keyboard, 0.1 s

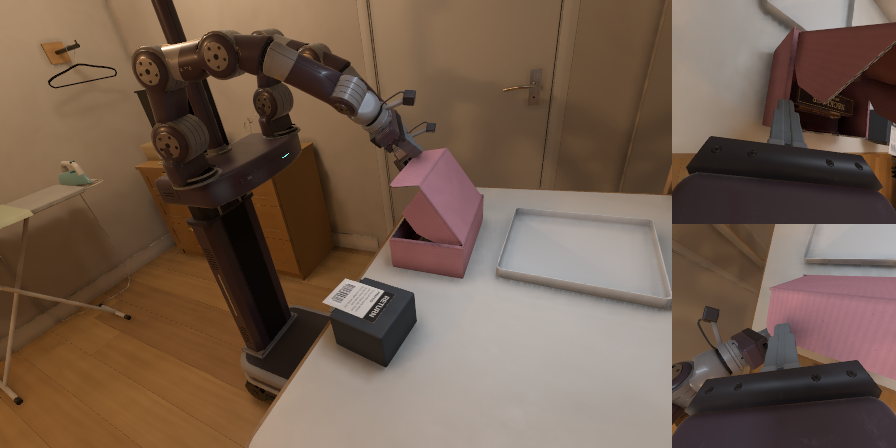R 145 280 805, 63 74 25, -5 37 -93, 0. L 188 406 860, 38 73 -57, -45 -40 -80, 0. Base. Camera 502, -9 48 87, 98 18 0

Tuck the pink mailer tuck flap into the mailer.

R> a3 f6 w1
